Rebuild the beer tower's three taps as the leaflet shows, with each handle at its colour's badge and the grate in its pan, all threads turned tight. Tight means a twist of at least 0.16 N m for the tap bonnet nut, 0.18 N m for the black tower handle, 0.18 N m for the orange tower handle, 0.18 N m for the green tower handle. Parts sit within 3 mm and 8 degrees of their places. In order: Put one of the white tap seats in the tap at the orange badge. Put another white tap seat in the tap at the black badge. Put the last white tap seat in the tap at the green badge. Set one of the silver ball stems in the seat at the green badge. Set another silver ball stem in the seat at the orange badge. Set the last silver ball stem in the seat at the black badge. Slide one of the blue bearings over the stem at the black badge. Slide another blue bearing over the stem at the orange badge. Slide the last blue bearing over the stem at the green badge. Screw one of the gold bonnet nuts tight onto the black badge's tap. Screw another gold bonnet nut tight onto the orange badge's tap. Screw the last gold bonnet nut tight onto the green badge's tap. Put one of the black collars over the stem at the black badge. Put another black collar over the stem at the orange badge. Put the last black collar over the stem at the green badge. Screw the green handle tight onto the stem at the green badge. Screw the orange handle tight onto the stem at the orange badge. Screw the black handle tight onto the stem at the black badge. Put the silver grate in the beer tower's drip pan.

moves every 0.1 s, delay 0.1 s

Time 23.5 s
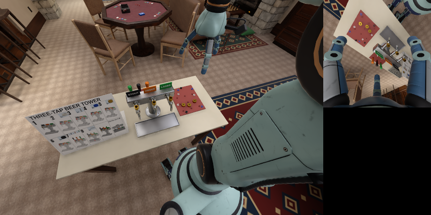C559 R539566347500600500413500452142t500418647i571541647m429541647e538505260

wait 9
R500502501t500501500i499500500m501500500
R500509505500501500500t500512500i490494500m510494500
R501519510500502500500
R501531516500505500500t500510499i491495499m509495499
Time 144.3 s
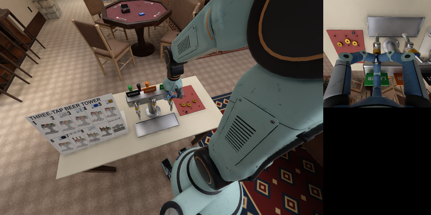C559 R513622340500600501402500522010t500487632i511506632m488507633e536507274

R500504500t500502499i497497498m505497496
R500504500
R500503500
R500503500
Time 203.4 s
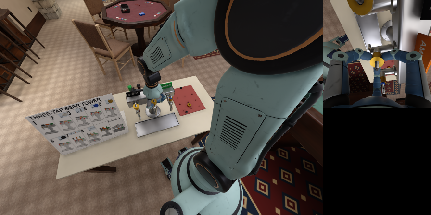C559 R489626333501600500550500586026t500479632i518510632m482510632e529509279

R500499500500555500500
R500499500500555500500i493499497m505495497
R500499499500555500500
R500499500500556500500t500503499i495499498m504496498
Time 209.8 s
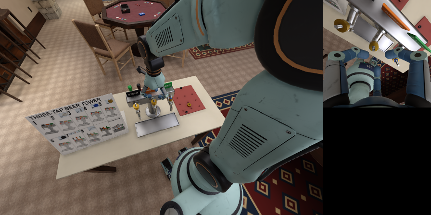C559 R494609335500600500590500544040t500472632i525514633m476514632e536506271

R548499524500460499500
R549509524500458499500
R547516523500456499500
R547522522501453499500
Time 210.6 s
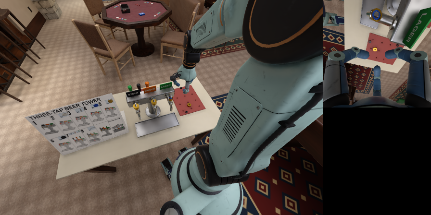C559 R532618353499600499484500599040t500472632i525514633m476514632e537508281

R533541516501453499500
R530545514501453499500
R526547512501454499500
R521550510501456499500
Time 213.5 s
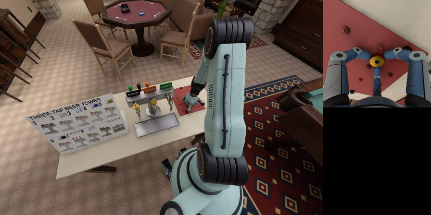C559 R555683364500600500403500474034t500476632i522512633m478513632e546542330

Ri496498500
Rt500502500i496498500m504498500
Rt500499499i498499498m501499499
Rt500502498i494497496m505496497
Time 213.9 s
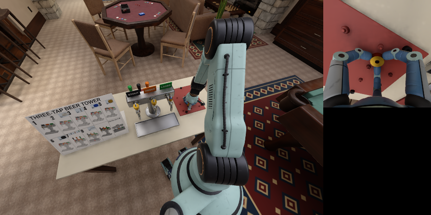C559 R555683364500600500403500474028t500478633i519511633m481512633e546542330

R500500500t500506496i490495494m509494494
Rt500507496i490495494m510494494
Ri491495495
Rt500505498i493496496m508496496
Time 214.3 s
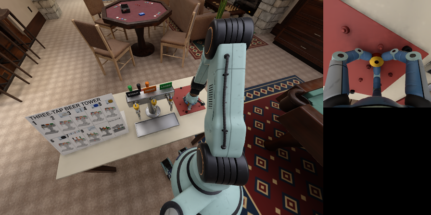C559 R555683364500600500403500474026t500478631i517510631m482510632e546542330

Rt500504498i495497497m506497497
hold
hold
R500494500
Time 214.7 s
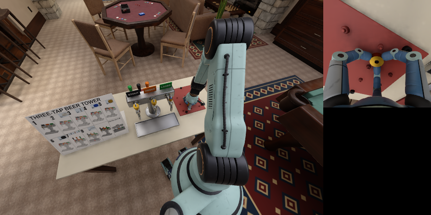C559 R555683364500600500403500474026t500478632i518510632m482510632e546542330

R500486500500499500500
R499473500500496500500
R498461499500494500500
R496452498500490500500i494497497m506496496
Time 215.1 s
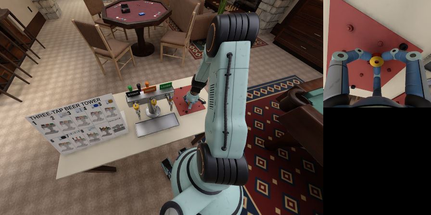C559 R555677364500600500404500472026t500478632i518510632m482510632e546537326

R494447496500485500500
R490447494500482500500t500505497i493496496m507495495
R487447492499480500500t500506497i491495495m508495495
R483448490499478500500
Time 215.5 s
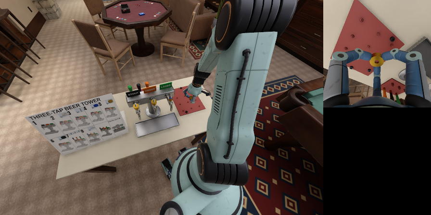C559 R552655363500600501412500453026t500478632i518509632m482510631e543523311

R479450488499477500500
R475452486499476500500
R472454485499474500500
R469458482499472500500
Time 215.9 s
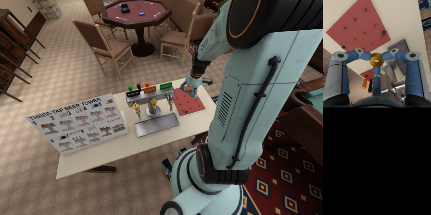C559 R544633357500600500432501427026t500479632i518509632m482510631e539513293

R465462480500471500500
R461467478500470501500
R459473476499469501500
R460484477499470500500
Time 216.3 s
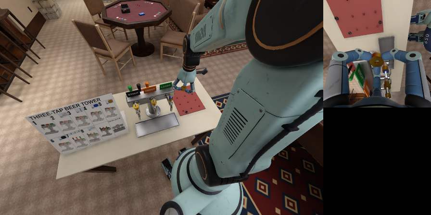C559 R529617349501600501469501405026t500479632i518509632m482510631e537507276

R463495479499474500500
R475507486499482501500
R488514493499489501500
R495511498499495501500t500505497i493496496m507495496
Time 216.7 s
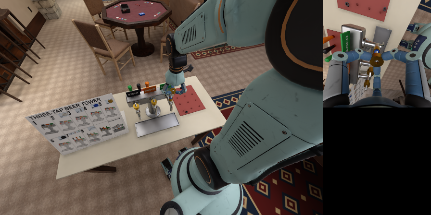C559 R515613341501600501505501400025t500479632i518509632m482510631e538506270

R498505500t500504498i495497497m505496497
hold
hold
hold
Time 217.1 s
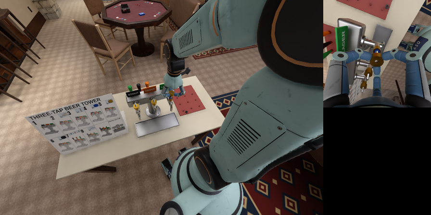C559 R513617340500600500510500400026t500478632i518509632m482510631e537506271

R499501500500499500500
hold
R500500500500500500500
hold
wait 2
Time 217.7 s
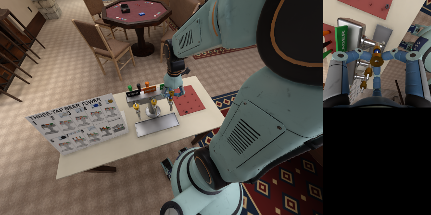C559 R513617340500600500510500401026t500478632i518509632m482510631e537506272

R500502499
R500504499
R500505499
R500506500
R500506500
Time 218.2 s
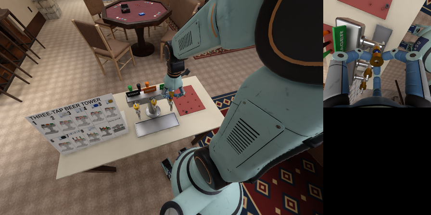C559 R513618339500600500510500401026t500478632i518509632m482510631e536506272

R500505500
R500505500
R500505500
R500506500
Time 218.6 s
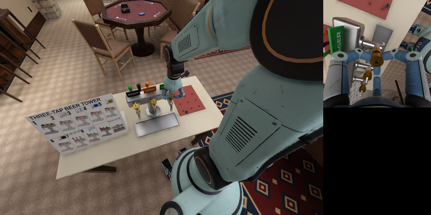C559 R513621340500600500510500401026t500478632i518509632m482510631e536507274

R500506500
R500505500
R500505500
R500505500
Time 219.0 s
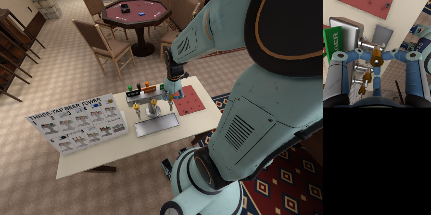C559 R513623340500600500510500401026t500478632i518509632m482510631e535507275

R500504500
R500504500
R500503500
Rt500505497
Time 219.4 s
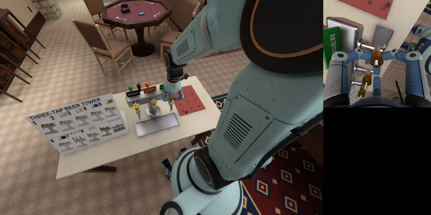C559 R513625340500600500510500401026t500478632i518509632m482510631e535507276

Rt500506497i493496497m506495496
Ri492496496m507494495
Rt500507497i492495496m508494495
R500501500500504500500t500506497i493496496
R500501500500523500500i494496497m507495496
R500501500500544500500t500505497m506496496
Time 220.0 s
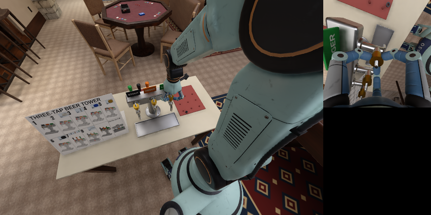C559 R513625340500600500508500400025t500478631i518509631m482509631e535507276

R501501500500554500500t500505498i495497498m505496497
R501501500500556500500
R501501500500557500500
R501501500500555500500t500504498
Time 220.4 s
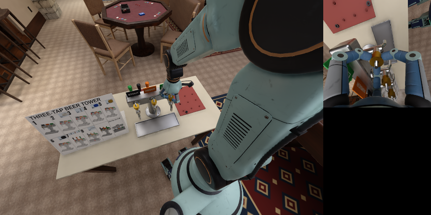C559 R513625340501600500440501420026t500478631i518509632m482510631e535507276

R501501500500556501500
R501501500500556501500
R501501500500556500500
R501501500499556500500
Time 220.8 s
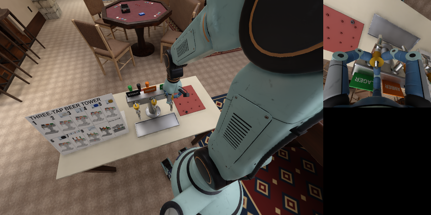C559 R513625340500600500400500491026t500479631i518509632m482510631e535507276

R501501500499557500500
R501501500500556500500
R501501499500556500500
R501501499500556501500
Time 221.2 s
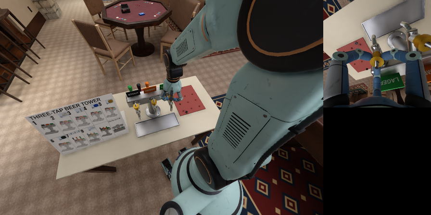C559 R513626340500600500426500567026t500479631i518509632m482510631e535508277

R501501499500555500500i495498497m504495497
R501501499500557500500
R501501499500556500500
R501501499500555500500
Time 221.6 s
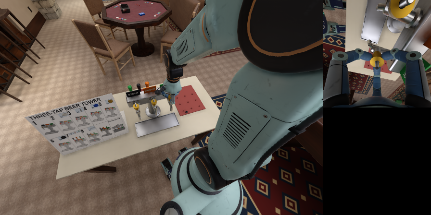C559 R513626340500600500500500600026t500479631i518509632m482510631e535508277

R501501499500556500500
R501501499500557500500
R500501499500556500500
R500501499500556500500
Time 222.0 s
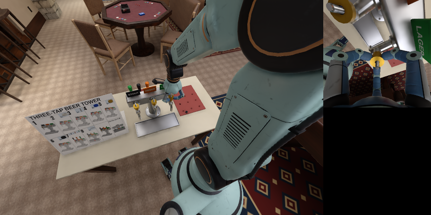C559 R513626340500600500574500568026t500479631i519509631m482509631e535507277

R501500499500556500500
R500500499500557500500
R500501499500556500500
R500501500500556500500t500502499i495498499m503497499
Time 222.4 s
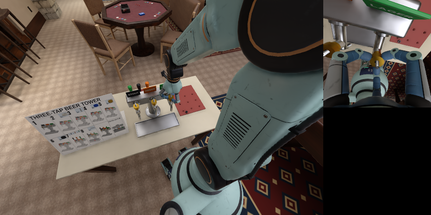C559 R513626340500600500600500491026t500479631i519509631m482509631e535507277

R500501500500556500500t500501500i498499500m501499500
R500501500500548500500t500499500i501501500m499501500
R500501500500510500500t500497500i503502500m498501500
R500500500500468500500
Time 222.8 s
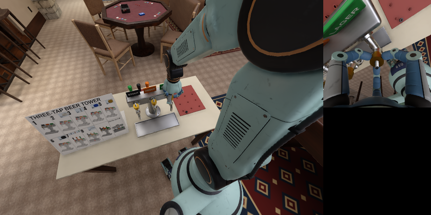C559 R513626340500600500563500423027t500478631i519509632m481510631e535508277

R500500500501448500500
R500500500501445500500
R500500500500444500500m499501500
R500500500500444500500t500500501i500501501m499502501
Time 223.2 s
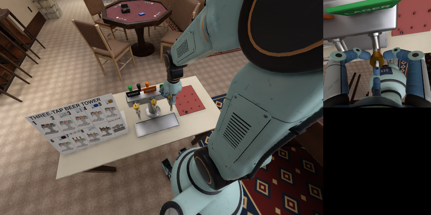C559 R513626340500600501597500474032t500475631i522511632m480510631e535507277

R500500500500445500500t500499501
R500500500500445500500i500502500
R500500500500445500500i500501500
R500500500500445500500
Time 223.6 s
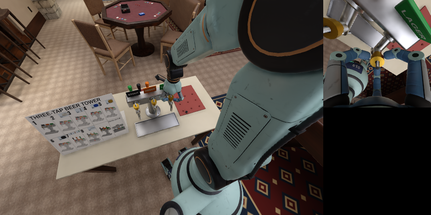C559 R513626340500600500584500554034t500475632i522512633m479512632e535508277

R500500500500444500500m499501500
R500500500500444500500
R500500500500444500500
R500500500500444500500
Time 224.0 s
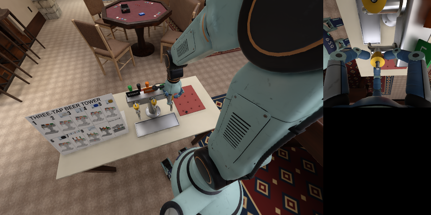C559 R513626340500600500516500599035t500474632i522512632m478513632e535508277

R500500500500445500500
R500500500500445500500
R500500500500445500500
R500500500500444500500
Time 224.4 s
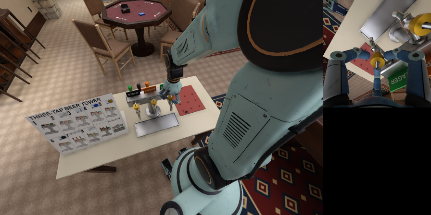C559 R513626340500600500438500579035t500474632i522512632m478513632e535508277

R500500500501445500500
R500500500501444500500
R500500500500443500500
R500500500500444499500
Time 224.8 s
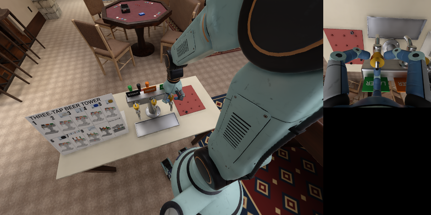C559 R513626340500600500400500507035t500474632i522512632m478513632e535508277

R500500500500445500500
R500500500500445500500
R500500500500444500500
R500500500501444500500t500505500i496498500m504498500
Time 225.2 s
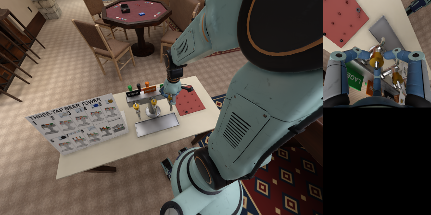C559 R513626340500600500428500431035t500474632i522512632m478513632e535508277

R500500500501444500500
R500500500500448500500i496498500m504498500
R500500500500468500500t500498500i496498500m500500501
R500500500500489500500t500500499i498499499m501499499
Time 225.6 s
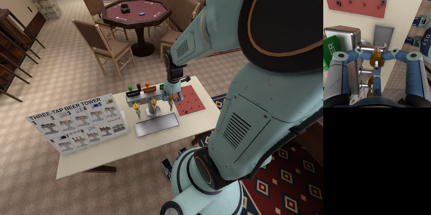C559 R513626340500600500501500400028t500478633i519511633m481511633e535508277

R500500500500498500500t500503498i496497497m504497497
R500500500m505497496
Ri496497497m505498498
R500500500500504500500m504498498
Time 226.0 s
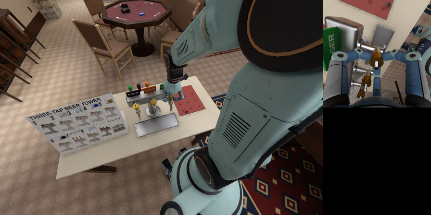C559 R513626340500600500511500401027t500478632i517510632m481511632e535508277

R500500500500523500500
R500499500500544500500
R500499500500555500500m504497498
R500500500500555500500t500504498i494497497m505496497
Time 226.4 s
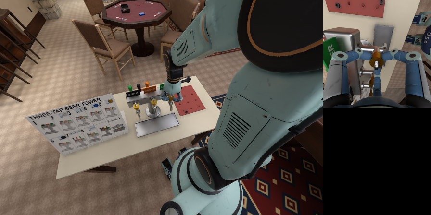C559 R513626340500600500477500403026t500478632i517510632m482511632e535507277

R500500500500555500500m506496497
R500500500499556500500i494497496
R501500500499556500500
R501500500500555500500
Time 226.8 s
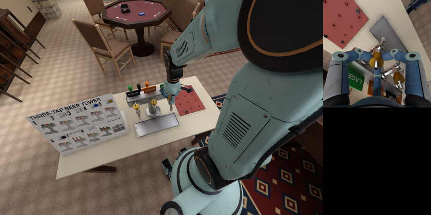C559 R513626340500600500413500451026t500478632i517510632m482511632e535508277

R501499500500555500500
R501499500500555500500
R501500500500556500500
R501500500500556500500i493497496
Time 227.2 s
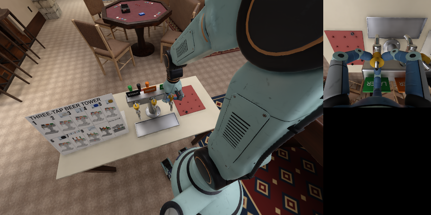C559 R513626340500600500405501531026t500479632i517510632m482512632e535508277

R501500500500556501500
R501500499500556501500
R501499499500555500500
R501499499500555500500
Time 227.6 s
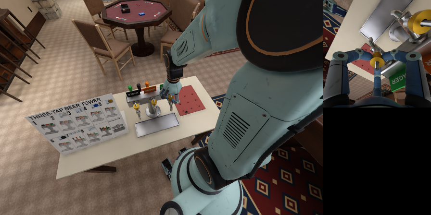C559 R513626340500600500460500592026t500479632i517511632m482511632e535508277

R501500499500556500500
R501500499500555500500
R501499499500556500500
R501499499500556501500
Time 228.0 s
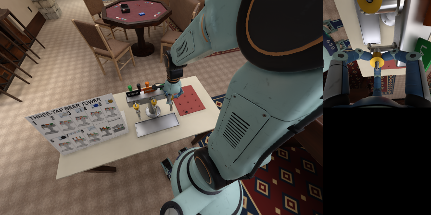C559 R513626340500600500540500592026t500479632i518510632m483511632e535508277

R501500499500556501500
R501500499500555500500
R500500499500555500500
R500499499500555500500
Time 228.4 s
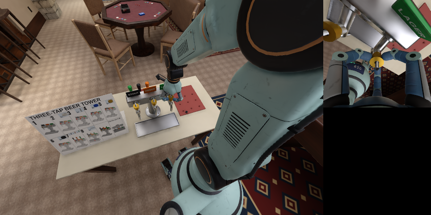C559 R513626340500600500595500531026t500478632i518510632m483511632e535508277

R500499499500555500500
R500500499500555500500t500503498i494498497m503497497
R500500499500556500500t500501499i498499499m501499499
R500499499500548500500t500499500i501501500m499501500
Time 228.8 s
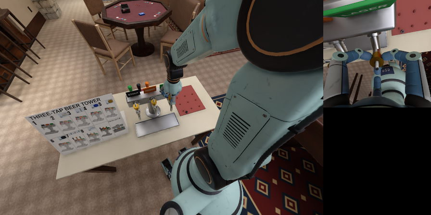C559 R513626340500600500587500451026t500478632i518510632m483511632e535508277

R500499500500509500500t500497500i503502500m498502500
R500500500500467500500t500497500m498501500
R500500500500448500500m498501500
R500500500500444500500i502501500m498501500
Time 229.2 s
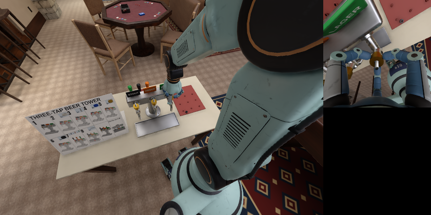C559 R513626340500600500578500438031t500475632i520511632m481512632e535508277

R500500500500445500500
R500500500500445500500
R500500500500445500500t500500501m499500501
R500500500500445500500
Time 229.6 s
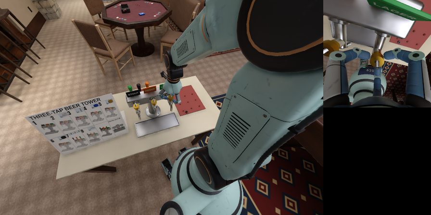C559 R513626340500600500599500516034t500474632i522512632m479513632e535508277

R500500500500444500500
R500500500500444500500
R500500500500444500500
R500500500500445500500
